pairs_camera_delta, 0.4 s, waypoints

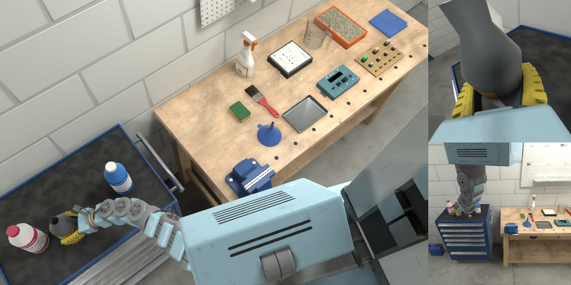R -551 319 1305, -90 34 29, -19 -87 45, 73. Base. Camera 1396, -1 -45 -89

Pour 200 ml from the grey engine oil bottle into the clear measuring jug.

position x=+5 y=-15 z=-40 grip=-10
